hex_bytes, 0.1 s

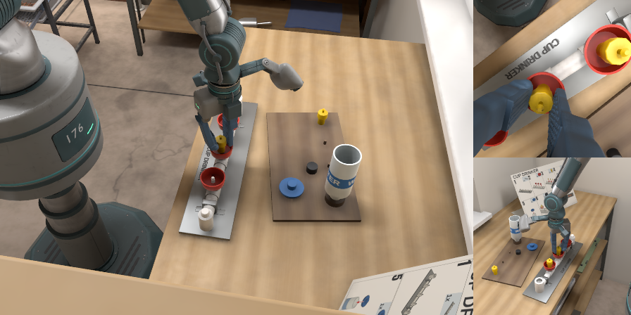R -25 700 674, 0 100 0, 88 0 48, 24. Base. Camera 795, 0 75 66, 100 0 0

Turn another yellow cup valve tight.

7DE7FA8027FF801ABDFFF800800800
